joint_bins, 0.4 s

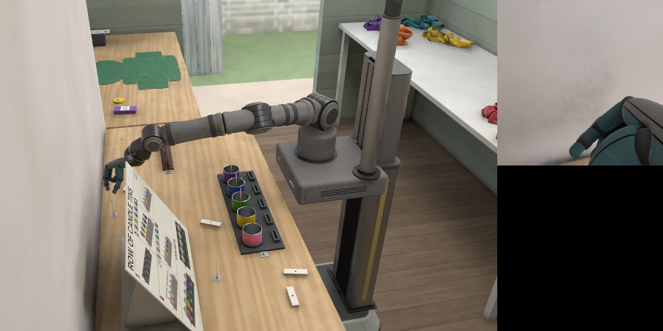R joints -29 76 -56 40 42 39 56, 748 102 100, 29 30 -91, 71 -70 0, 6, tips 13 26 105, 13 53 105, 5 37 62. Torso joints 587. Base. Camera 619 1413 971, -19 -83 -53, -98 21 1

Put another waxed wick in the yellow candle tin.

129 128 129 128 128 128 128 21 128 128 128 128 128 128 128 128 128 128 128 128 128
